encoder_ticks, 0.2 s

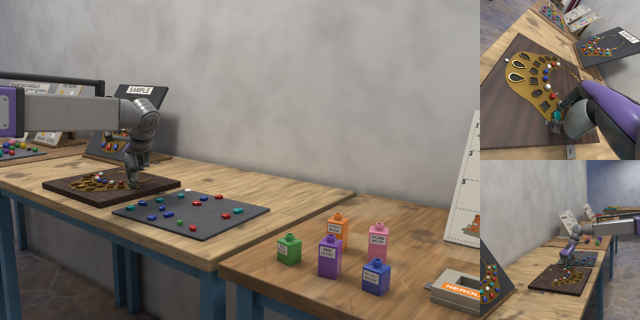R joints 6 84 207 35 -68 -70, 782 25 37, 0 0 -100, 57 82 0, 4, tips 15 32 122, 15 68 123, 7 35 82, -8 31 74, -18 32 66. Torso joints 589. Base. Camera -114 -868 363, 84 51 -21, 52 -86 0
2119,3005,207,2442,1272,1253,4,15,32,122,15,68,123,7,35,82,-8,31,74,-18,32,66,589,0,0,2048

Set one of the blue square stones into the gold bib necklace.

2120,3014,206,2440,1264,1258,4,15,32,122,15,69,123,7,34,82,-8,31,73,-17,32,67,589,0,0,2048
